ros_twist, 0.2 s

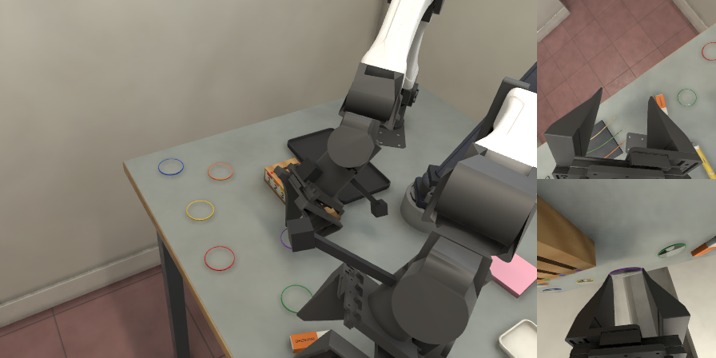R 235 137 45, 56 37 -74, -52 85 4, 49. L 217 389 156, 50 18 -85, -9 -96 -25, 75. Camera 241 663 621, 7 -74 -66, -99 -15 6

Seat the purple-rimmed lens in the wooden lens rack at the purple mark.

right_twist: {linear: {x: -0.010, y: -0.038, z: 0.079}, angular: {x: 0.18, y: 0.59, z: -0.32}}
right_gripper: {position: 0.046}
left_twist: {linear: {x: 0.000, y: 0.000, z: 0.000}, angular: {x: 0.00, y: 0.00, z: 0.00}}
left_gripper: {position: 0.075}
